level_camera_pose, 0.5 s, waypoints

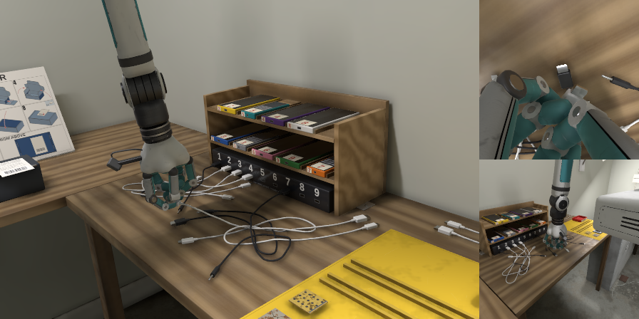R -160 412 883, 13 99 3, 71 -11 69, 13, tips 0 -10 133, -21 7 91, 11 17 132, 13 1 116, 10 -10 115. Base. Camera 459, -2 34 94, 100 7 0
R460603471513599503571489569013t500500500i500500500m500500500r500500500l500500500 B500500500

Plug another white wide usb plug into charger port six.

R458603478507598518585485551000t500505495i501500502m496494496r499494495l502505495
